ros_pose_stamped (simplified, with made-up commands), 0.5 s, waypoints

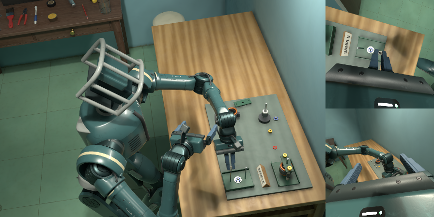R 385 -50 432, 22 94 -25, 96 -17 21, 110. L 494 6 128, 15 -41 -90, -93 -36 0, 10. Base. Camera 596 -992 1635, -22 63 -75, 97 23 -10
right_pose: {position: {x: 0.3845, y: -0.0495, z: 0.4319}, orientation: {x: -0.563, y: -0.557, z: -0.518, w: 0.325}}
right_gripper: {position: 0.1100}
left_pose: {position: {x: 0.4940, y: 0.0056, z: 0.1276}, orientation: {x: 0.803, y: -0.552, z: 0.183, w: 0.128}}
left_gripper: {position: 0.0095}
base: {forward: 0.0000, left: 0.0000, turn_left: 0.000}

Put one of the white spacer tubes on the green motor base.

right_pose: {position: {x: 0.3844, y: -0.0495, z: 0.4317}, orientation: {x: -0.563, y: -0.557, z: -0.518, w: 0.325}}
left_pose: {position: {x: 0.4940, y: 0.0056, z: 0.1176}, orientation: {x: 0.803, y: -0.552, z: 0.183, w: 0.128}}
left_gripper: {position: 0.0064}
base: {forward: 0.0001, left: 0.0004, turn_left: 0.000}
